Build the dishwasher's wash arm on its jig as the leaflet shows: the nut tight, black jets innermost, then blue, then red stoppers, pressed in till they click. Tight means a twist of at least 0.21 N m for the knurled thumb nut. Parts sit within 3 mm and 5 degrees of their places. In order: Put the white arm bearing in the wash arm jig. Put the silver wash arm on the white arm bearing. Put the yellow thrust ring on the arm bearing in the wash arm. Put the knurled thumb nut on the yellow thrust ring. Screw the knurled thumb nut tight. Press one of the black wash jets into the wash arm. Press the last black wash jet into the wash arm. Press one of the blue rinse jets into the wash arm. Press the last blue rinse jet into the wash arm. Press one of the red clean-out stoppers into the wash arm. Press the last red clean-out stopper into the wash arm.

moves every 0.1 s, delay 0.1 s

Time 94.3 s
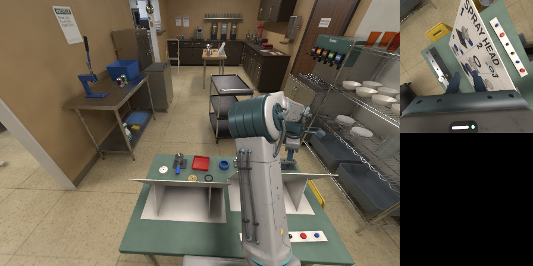C538 R603631368523597495455506411030e526547319

R497486443496491496500
R497496442496492496500
R498511443496492497500
R497523447497494497500e498487471
R498535454497495498500e499494486
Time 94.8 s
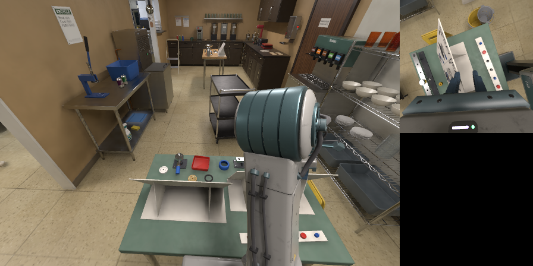C538 R601629340530595494470503405030e523533295

R498542461498496498500
R499549467498497498500
R499552472
R499554477499499499500
R500555480499499500500
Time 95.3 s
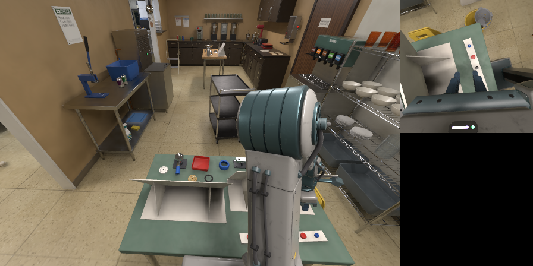C538 R599652323533594492475501403030e525534296

R500556483
R500556485
R499553488
R500548490
R499536493
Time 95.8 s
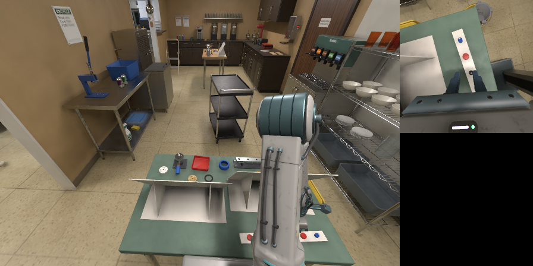C538 R599680315533594492476500403030e540544315

R499525496
R499514499
R500508499
R501504500
hold
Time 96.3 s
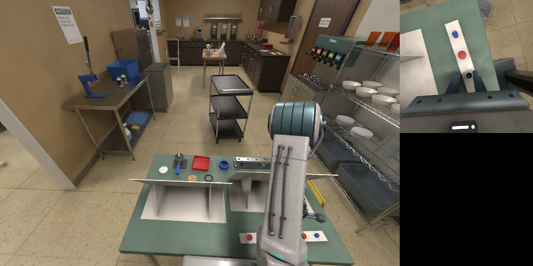C538 R599690313533594492476500403030e551552322

R500501500
hold
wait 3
R499502499500502500500
R498504498500504500500
R498508497500506500500
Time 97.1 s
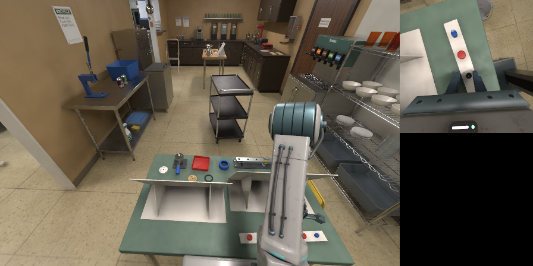C538 R599691313533594492475500403030e551552323

R498511497500507500500
R498512497500505500500
R499510499
R500505500500501500500
hold
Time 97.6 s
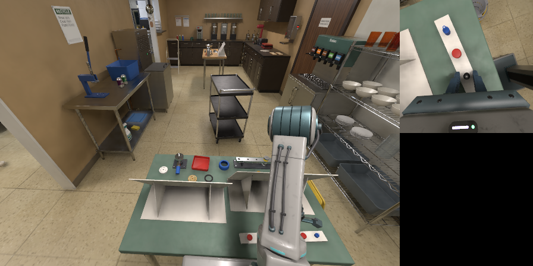C538 R598696312532594489467500405030e553556326

hold
R500500500500500500470
hold
hold
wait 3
R500491500
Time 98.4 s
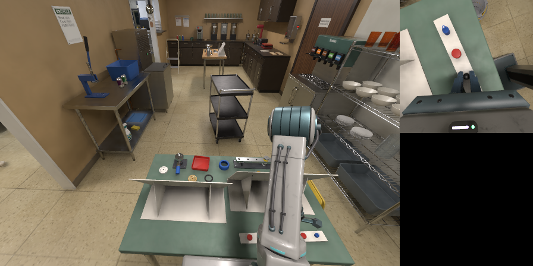C538 R598696312532594489467500406015e554557327

R501481501500499500500
R504465503500497500500
R507453506500495501500
R509445510499492502500
R510444513499489502500
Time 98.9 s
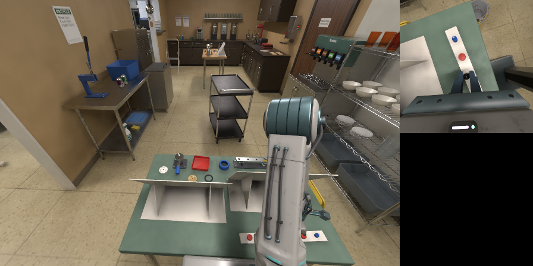C538 R600681314532594491471500404015e546547318

R510444517499485503500
R511445519499482503500e491473451
R511446520499480503500
R511447521499480503500
R511447524500480503500
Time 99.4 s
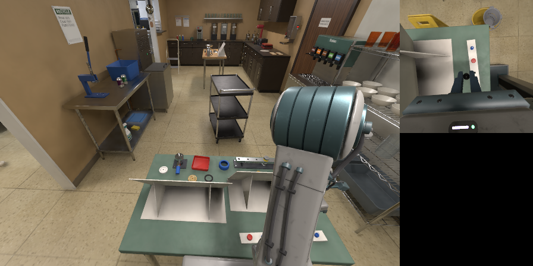C538 R605653322528596498500498400015e537533295

R511447527500481502500
R510449531500482502500
R509454537500483501500
R509464546501482501500
R508475553501481501500
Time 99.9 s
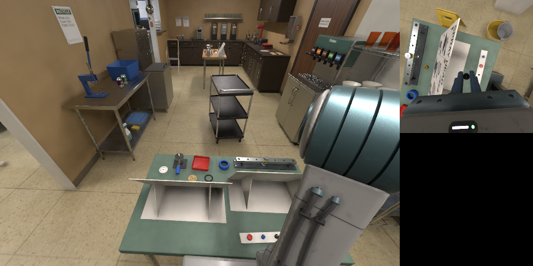C538 R610628337524597506531499405015e539528281

R508488557501480501500
R508497558502480501500
R507505558502480500500
R507510557503480499500
R506516557503480499500
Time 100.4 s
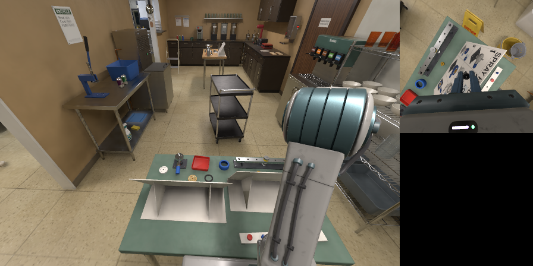C538 R615624366519597515562501421015e543534298

R507520556503480499500
R507525554503480499500
R507529553504481498500
R507534549504483498500
R506538546503484498500
